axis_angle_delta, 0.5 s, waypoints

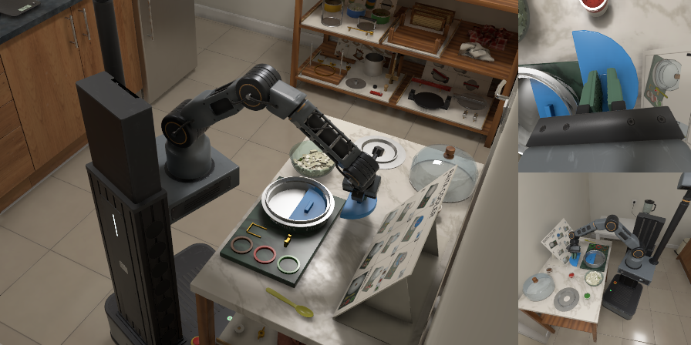R 323 -474 101, 47 21 -86, 42 -91 0, 11. Base. Camera -742 -1157 1222, 52 55 -65, 74 -68 2

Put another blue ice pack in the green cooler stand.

position: -1.8 2.2 1.9; rotation: 0.02 0.02 1.00 21.4; gripper: 0.0
base: 0.0 0.0 0.0
